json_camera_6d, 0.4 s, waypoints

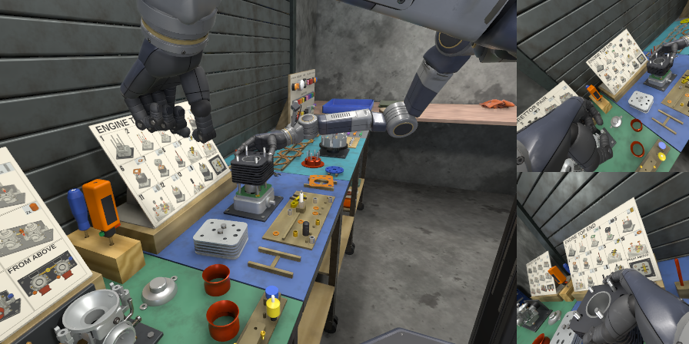R -15 -46 903, -39 68 -62, -91 -19 37, 96, tips 17 -8 124, 21 102 125, 2 105 126, -13 109 119, -29 110 98. L -85 -38 377, 16 86 49, 72 24 -66, 8, tips 17 -31 106, 18 -63 107, 7 -44 74, -10 -40 66, -22 -39 59. Base. Camera 457, -4 -93 -37
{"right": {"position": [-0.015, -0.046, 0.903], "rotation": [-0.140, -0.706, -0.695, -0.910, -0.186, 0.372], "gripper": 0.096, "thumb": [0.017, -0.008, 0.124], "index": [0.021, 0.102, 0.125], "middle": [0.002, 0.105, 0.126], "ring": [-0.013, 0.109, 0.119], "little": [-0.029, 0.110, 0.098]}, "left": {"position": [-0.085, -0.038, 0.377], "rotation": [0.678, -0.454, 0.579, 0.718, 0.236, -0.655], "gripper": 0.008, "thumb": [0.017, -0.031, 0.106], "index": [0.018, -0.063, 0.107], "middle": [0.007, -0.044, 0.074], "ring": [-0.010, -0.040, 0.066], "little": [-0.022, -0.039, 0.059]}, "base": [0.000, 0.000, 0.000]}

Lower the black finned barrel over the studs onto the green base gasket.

{"right": {"position": [-0.014, -0.027, 0.911], "rotation": [-0.139, -0.705, -0.695, -0.909, -0.187, 0.371], "gripper": 0.082, "thumb": [0.011, 0.025, 0.123], "index": [0.021, 0.102, 0.125], "middle": [0.005, 0.085, 0.126], "ring": [-0.012, 0.105, 0.120], "little": [-0.025, 0.102, 0.103]}, "left": {"position": [-0.085, -0.038, 0.377], "rotation": [0.678, -0.453, 0.579, 0.718, 0.237, -0.655], "gripper": 0.007, "thumb": [0.017, -0.031, 0.106], "index": [0.018, -0.063, 0.107], "middle": [0.007, -0.044, 0.073], "ring": [-0.010, -0.040, 0.066], "little": [-0.021, -0.039, 0.059]}, "base": [0.000, 0.000, 0.000]}
